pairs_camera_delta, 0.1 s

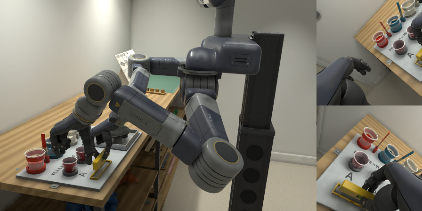R -200 170 1020, -4 97 25, -96 -10 24, 12, tips 15 29 125, 24 55 126, 6 57 125, -10 43 56, -22 42 51. L -225 133 792, -4 95 30, 88 17 -44, 84, tips 15 3 124, 24 -96 126, 6 -96 125, -10 -40 66, -21 -39 59. Base. Camera 538, 4 -96 -29

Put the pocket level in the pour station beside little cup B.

R: position x=-1 y=+10 z=+0 rotation rx=-0.5 ry=+0.3 rz=+0.1 grip=-12 thumb thumb_x=+3 thumb_y=+12 thumb_z=-3 index index_x=-2 index_y=-9 index_z=-3 middle middle_x=+0 middle_y=-3 middle_z=-1 ring ring_x=+0 ring_y=-1 ring_z=+0 little little_x=+1 little_y=+0 little_z=+0 | L: position x=-1 y=+0 z=+1 rotation rx=-0.2 ry=+0.1 rz=-0.2 grip=-1 thumb thumb_x=+0 thumb_y=+0 thumb_z=+0 index index_x=+0 index_y=+1 index_z=+0 middle middle_x=+0 middle_y=+0 middle_z=+0 ring ring_x=+0 ring_y=+0 ring_z=+0 little little_x=+0 little_y=+0 little_z=+0 | base forward=+0 left=+0 turn_left=+0.0
